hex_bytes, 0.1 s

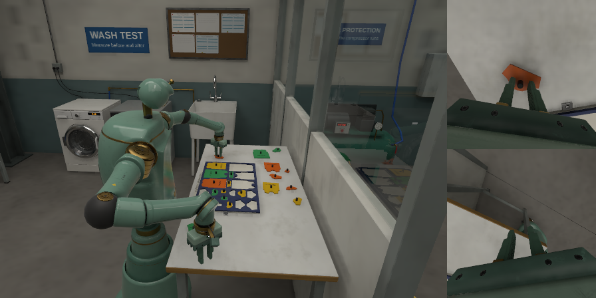R -55 703 719, 0 100 0, -79 0 -61, 26. L -29 812 1827, -2 100 1, 85 2 -52, 26. Base. Camera 827, 0 39 92, 100 -1 0

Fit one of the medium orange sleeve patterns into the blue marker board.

800800800800800800C3C7F87FC806800800800FF9800800800
